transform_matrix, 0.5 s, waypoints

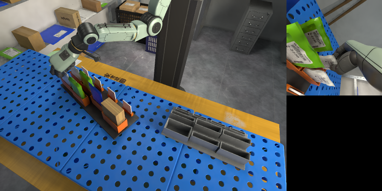R 560 -467 215, -23 -53 -82, 91 -41 0, 8, tips 20 43 148, 31 70 149, 8 70 149, -14 52 67. Camera 1048 94 774, -62 -18 -76, -29 96 1
matrix: 0.335 0.913 -0.233 0.560 0.744 -0.408 -0.529 -0.467 -0.578 0.004 -0.816 0.215; gripper: 0.008; thumb: 0.020 0.043 0.148; index: 0.031 0.070 0.149; middle: 0.008 0.070 0.149; ring: -0.014 0.052 0.067

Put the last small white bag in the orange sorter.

matrix: 0.333 0.916 -0.226 0.561 0.748 -0.402 -0.529 -0.467 -0.575 0.007 -0.818 0.204; gripper: 0.009; thumb: 0.020 0.042 0.148; index: 0.031 0.071 0.149; middle: 0.008 0.071 0.149
